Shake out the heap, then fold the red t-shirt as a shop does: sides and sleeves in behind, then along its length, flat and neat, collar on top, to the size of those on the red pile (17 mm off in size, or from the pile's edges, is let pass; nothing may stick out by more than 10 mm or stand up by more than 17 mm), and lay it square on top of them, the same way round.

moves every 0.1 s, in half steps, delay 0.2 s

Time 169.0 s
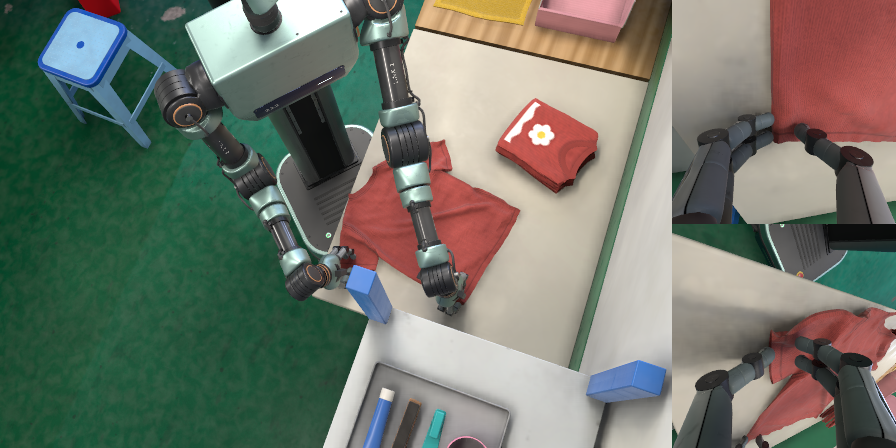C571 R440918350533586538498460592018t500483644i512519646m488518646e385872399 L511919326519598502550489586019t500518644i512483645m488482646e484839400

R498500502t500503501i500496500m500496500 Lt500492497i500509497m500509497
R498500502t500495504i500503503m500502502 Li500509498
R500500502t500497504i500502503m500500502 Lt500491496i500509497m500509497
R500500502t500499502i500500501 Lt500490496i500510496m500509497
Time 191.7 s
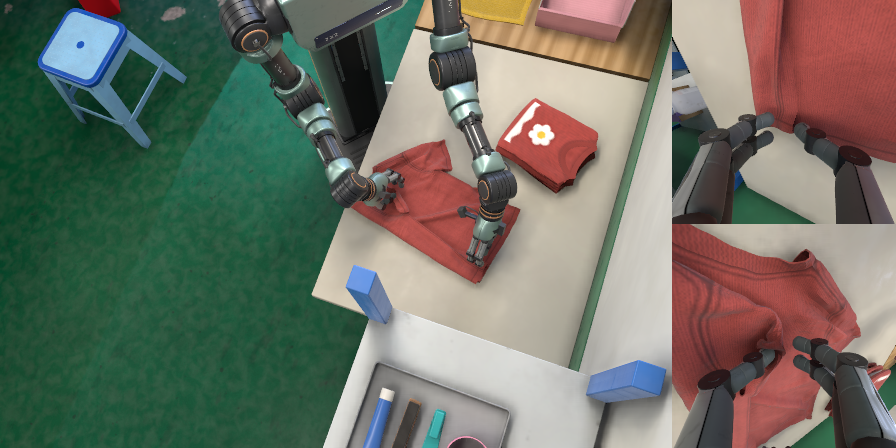C571 R473914401541586529539454580019t500481646i512518647m488518647e416874455 L527913352486587453554547570022t500520646i512481647m488481647e513854456

R516498515500498486500 L508476511i500499500
R514498514500498486500 L510476514502500498500t500501500i500499500m500499500
R514498514500498486500 L510476516i500499500
R512498514502498486500 L509476518t500501500i500499500m500499500
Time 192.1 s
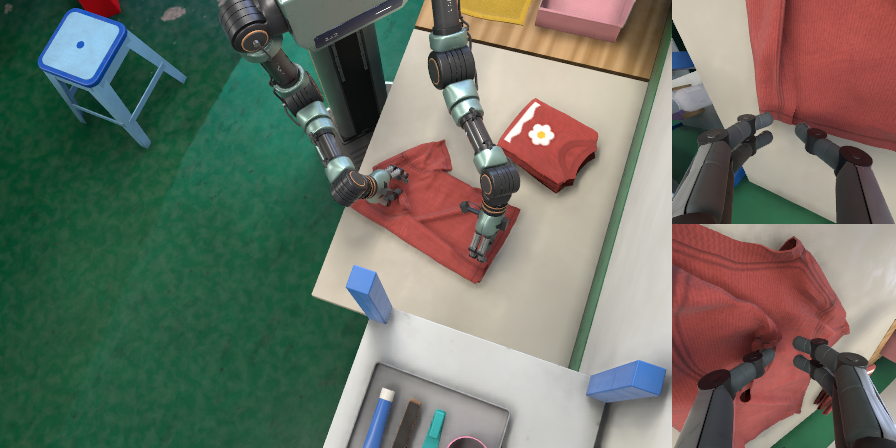C571 R476914403549582531534450580019t500481646i512518647m488518647e415875457 L529908354486587453554547570024t500521646i512480647m488480647e513855457

R512498512502498486500 L511476520502500498500i500499500m500499500
R511496510502496490500 L513478522t500501500i500499500m500499500
R509486508503496492500 L514478527i500499500m500499500
R509476506505498495500 L514476529502500500500t500501500i500499500m500499500
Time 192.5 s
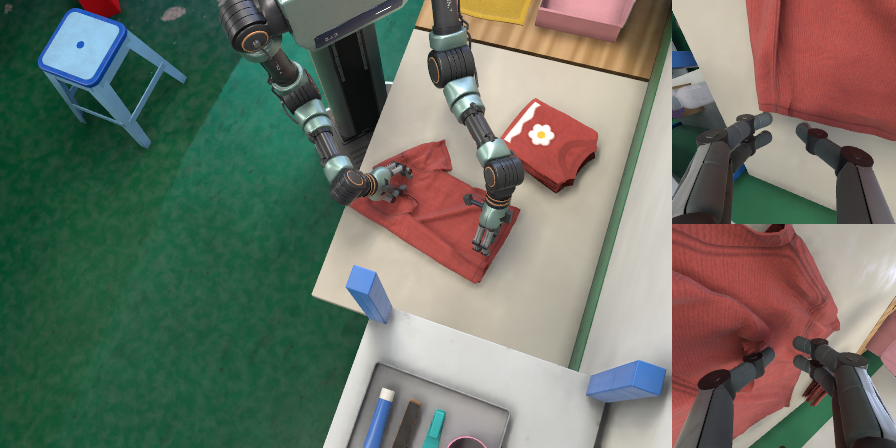C571 R479914406556576533527446579019t500481646i512518647m488518647e413875459 L531903357487588454555545571026t500522646i512479647m488479647e513857459

R507470505505498497500 L512478526t500501500i500499500m500499500
R505468505505498497500 L512482524502500498500t500501500i500499500m500499500
R504476503505498497500 L509486518t500501500i500499500m500499500
R500486500 L504490511
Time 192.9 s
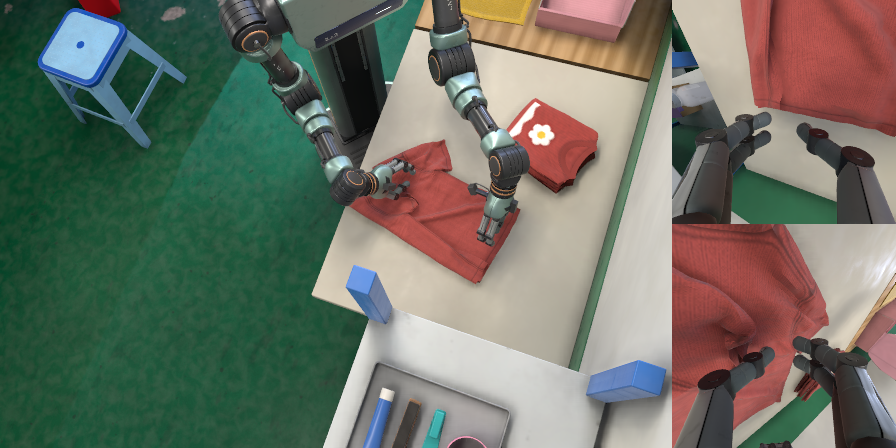C571 R481910407558573536523442578019t500481646i512518647m488518647e414875458 L534899362487588455555544571028t500523646i512478647m488478647e513859462

R500492500 L501494506
R500496502
L500498502
hold
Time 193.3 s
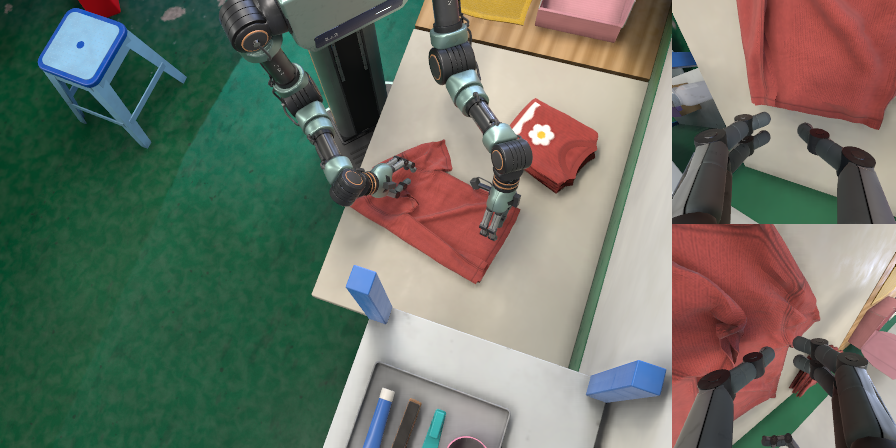C571 R482906407559571538522441577019t500481646i512518647m488518647e414875457 L536897365488589456555543571029t500524646i512477647m488477647e514860463

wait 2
R494498499500500502500
R489498494
R482498487499502506500
R475498482501502508500
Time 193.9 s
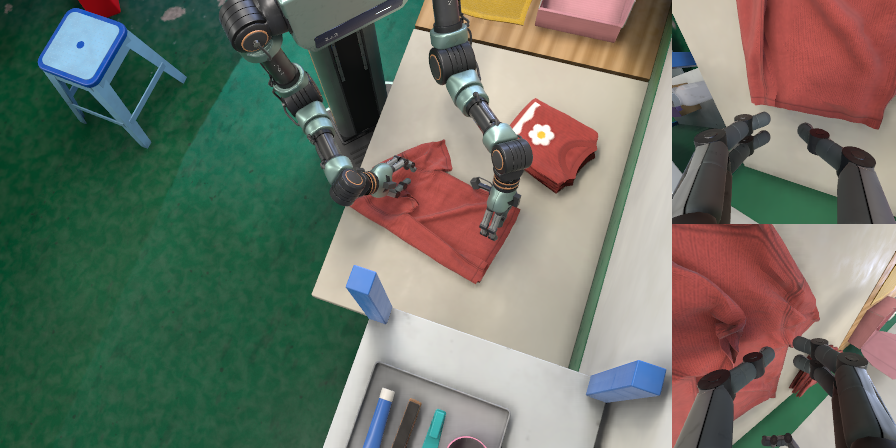C571 R482906407559571538522441577019t500481646i512518647m488518647e414875457 L536897365488589456555543572030t500524646i512477647m488477647e514860463

R469500479500502510500
R467502478498502512500
R471502481498502514500
R474502484500502514500
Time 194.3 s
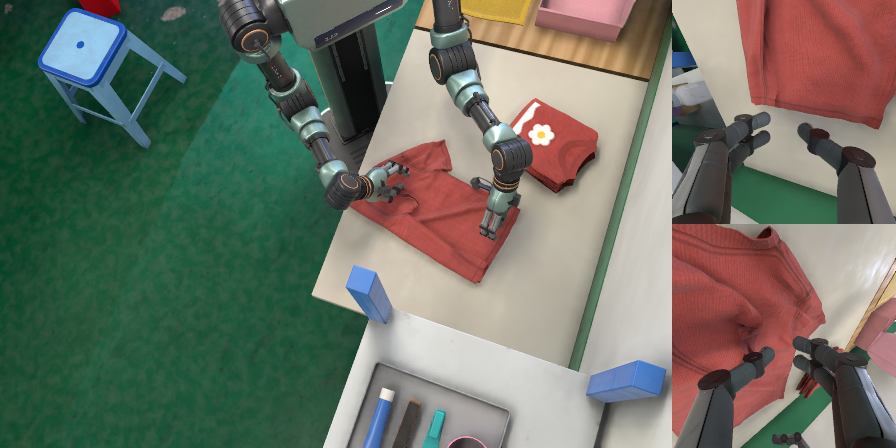C571 R476906403555574538526442577019t500481646i512518647m488518647e411875453 L536897365488589456555543572030t500524646i512477647m488477647e514860463

R480504487500502512500
R481508491498502510500
R485516493500502510500
R487524496500500510500
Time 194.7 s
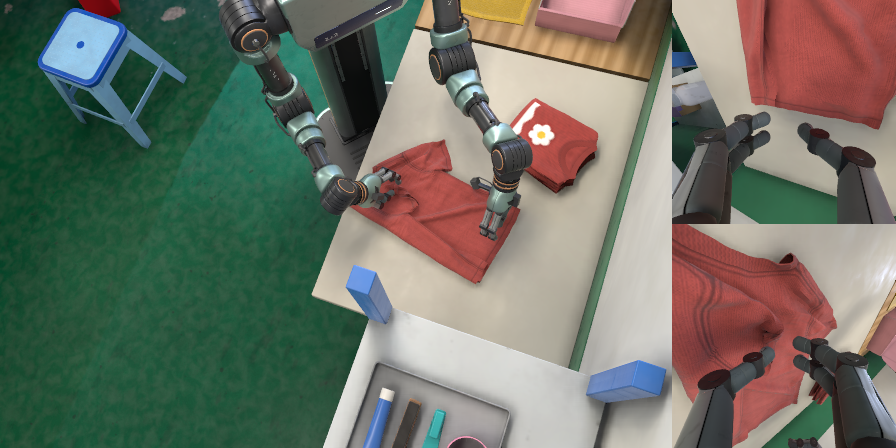C571 R471907399549580536533445577019t500481646i512518647m488518647e409875449 L536897365488589456555543572030t500524646i512477647m488477647e514860463

R490526496501500508500
R492522497501500506500
R498514502
R503506507500500502500
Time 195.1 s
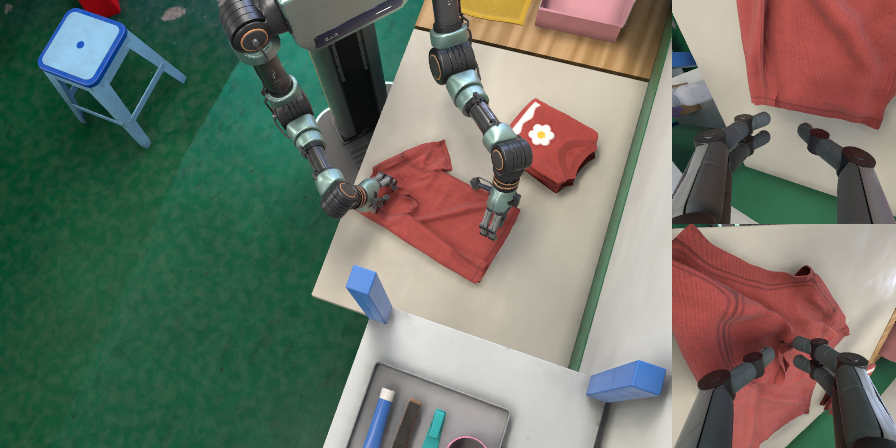C571 R468912398543583536537447576019t500481646i512518647m488518647e409875448 L536897365488589456555543572030t500524646i512477647m488477647e514860463

R508502513
R513500520502500500500
R516500525502500498500
R518500527502500498500
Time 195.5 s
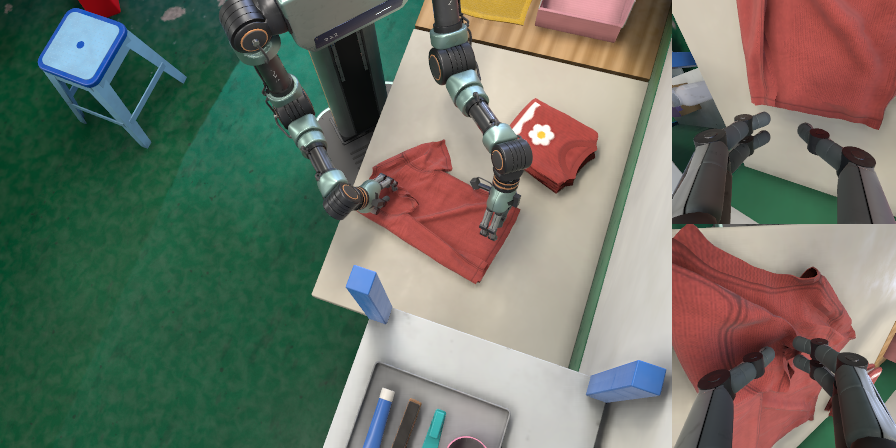C571 R468915399542583537538447576019t500481646i512518647m488518647e410875449 L536897365488589456555543572030t500524646i512477647m488477647e514860463

R516500527502500498500
R514498525503500496500
R515498523505498493500
R515498523506498491500
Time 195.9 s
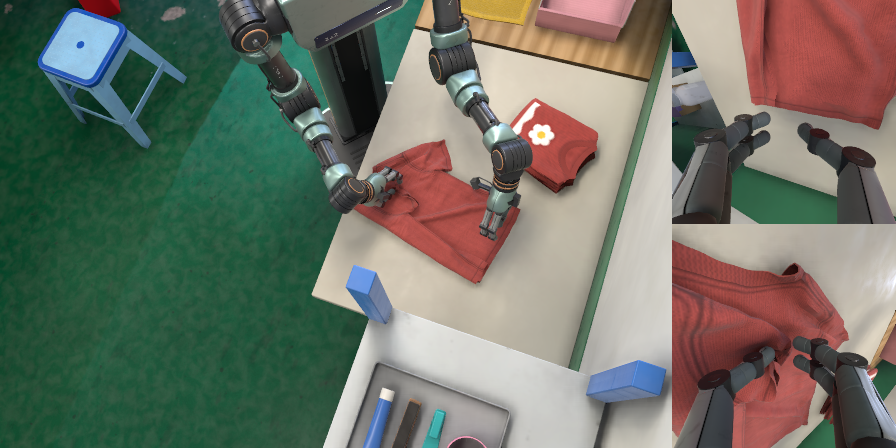C571 R472915404542582538537446575019t500481646i512518647m488518647e413875453 L536897365488589456555543572030t500524646i512477647m488477647e514860463

R515500523506498491500
R515498523506498489500
R513498520506498489500
R511498518506498491500
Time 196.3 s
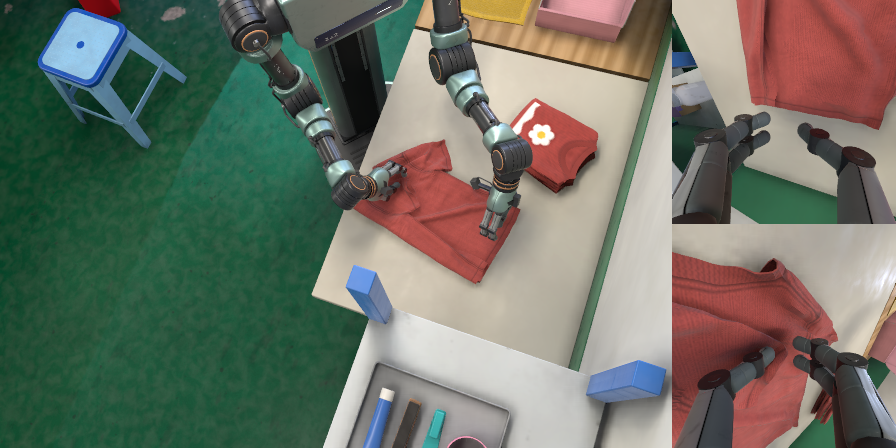C571 R475915408546578542533441573019t500481646i512518647m488518647e414875456 L536897365488589456555543572030t500524646i512477647m488477647e514860463

R508498513504498490500
R506492511502498490500
R505484509501498492500
R507474509499498492500
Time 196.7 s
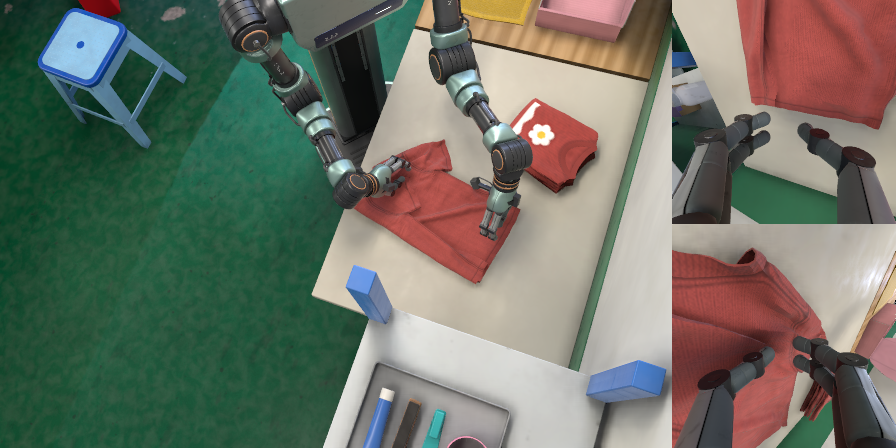C571 R478915412552573546527436572019t500481646i512518647m488518647e414875457 L536897365488589456555543572030t500524646i512477647m488477647e514860463

R505472507499500494500
R503472507499500494500
R501478504
R500486502
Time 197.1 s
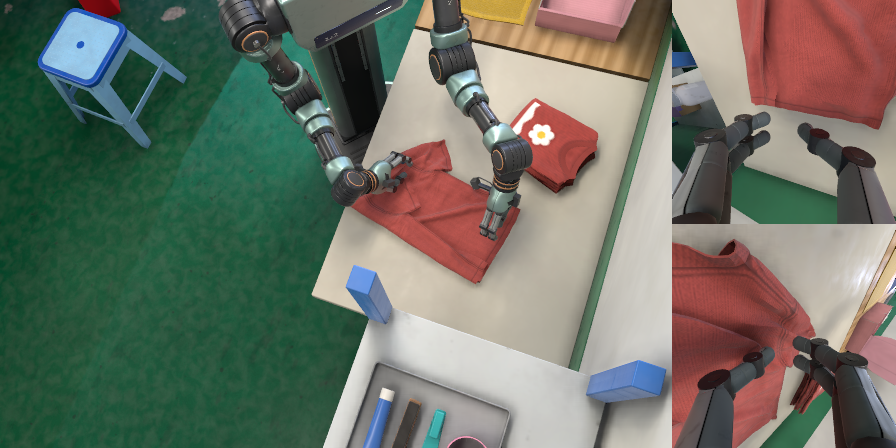C571 R479910413555570546523434572019t500481646i512518647m488518647e414875459 L536897365488589456555543572030t500524646i512477647m488477647e514860463

R500492500500500498500
hold
hold
hold
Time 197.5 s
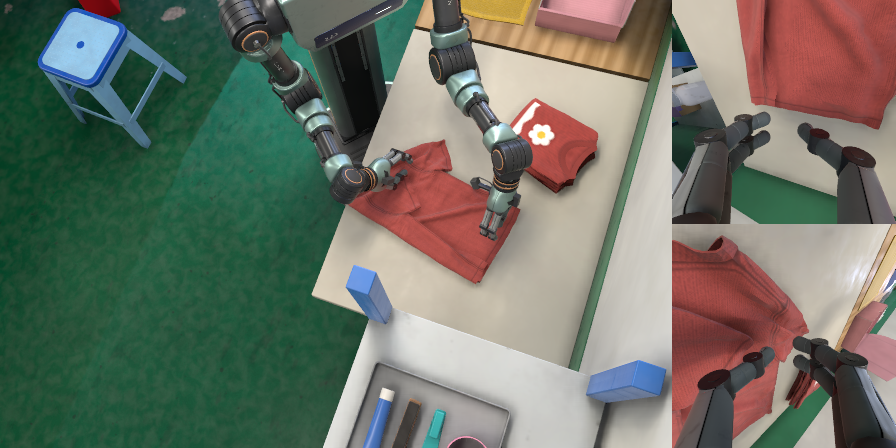C571 R480907414557569546522434572019t500481646i512518647m488518647e414875459 L536897365488589456555543572030t500524646i512477647m488477647e514860463

R501494496500502502500i500501500m500501500 L499498506500502498500
R502490488501506506500t500499500 L500498510500506498500t500501500i500499500m500499500
R504486474502512511500 L501500516499510496500
R508486463503516517500i500501500m500501500 L502500523499514492500
R510490453505520521500 L501500529502520490500
